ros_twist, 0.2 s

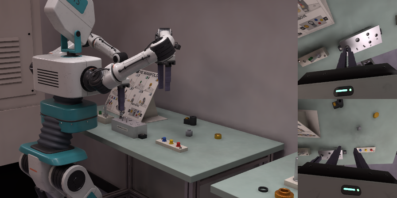R 401 -294 1064, 0 0 -100, -30 -95 0, 52. L 320 -72 937, 0 0 -100, -39 -92 0, 7. Base. Camera -1121 -1632 1462, 71 67 -22, 69 -73 0

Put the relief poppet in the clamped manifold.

right_twist: {linear: {x: 0.000, y: 0.000, z: 0.000}, angular: {x: 0.00, y: 0.00, z: 0.00}}
right_gripper: {position: 0.052}
left_twist: {linear: {x: 0.000, y: -0.001, z: -0.016}, angular: {x: 0.00, y: 0.00, z: 0.00}}
left_gripper: {position: 0.000}
cmd_vel: {linear: {x: 0.000, y: 0.000}, angular: {z: 0.00}}
